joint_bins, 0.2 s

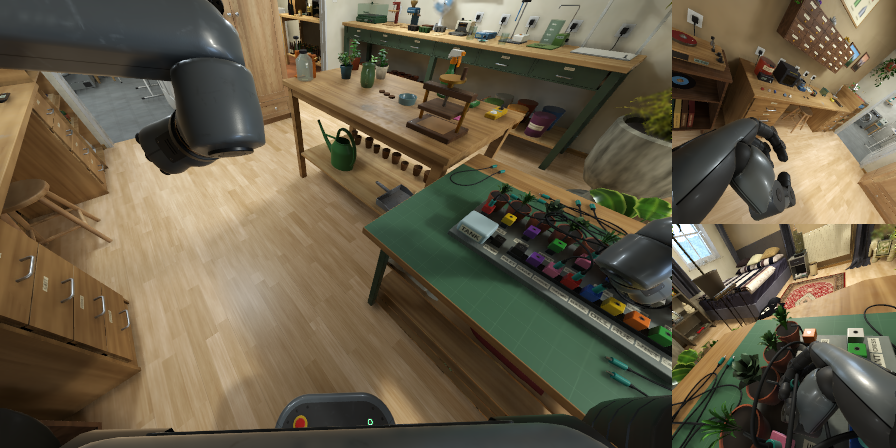R joints 92 121 -122 105 -136 61 3, 389 -676 66, 67 -42 -61, -69 -67 -29, 0, tips 12 43 105, 23 40 102, 6 45 63, -14 43 57. L joints 138 75 -112 123 -107 104 21, 508 244 344, 90 19 -40, 31 -91 27, 5, tips 17 -31 108, 25 -61 109, 6 -44 75, -13 -40 66. Torso joints 512. Base. Head -1 47. Camera 130 1 526, 68 -2 -74, -3 -100 0

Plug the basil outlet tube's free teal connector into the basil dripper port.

128 125 128 125 129 128 128 0 127 122 133 129 133 133 128 128 128 128 128 128 128 128 128 128 128 128 128 12 128 128 128 128 128 128 128 128 128 128 128 128 128 128 128 128 128 128
